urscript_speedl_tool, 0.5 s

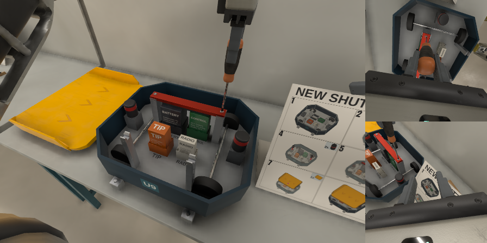R 311 146 246, -30 55 78, 79 -31 53, 42. L 113 157 371, 1 100 0, -36 0 -93, 28. Base. Head 20 45. Camera 486, 0 71 71, 100 0 0

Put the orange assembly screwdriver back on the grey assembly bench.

speedl(in_tool([0.035, -0.018, 0.016, 0.00, 0.00, 0.00]), a=5) # right
rq_move(158) # right
speedl(in_tool([-0.002, 0.001, -0.024, -0.01, 0.00, -0.03]), a=5) # left
rq_move(211) # left
set_base([0.000, 0.000, 0.000])
set_head([0.00, 0.00])
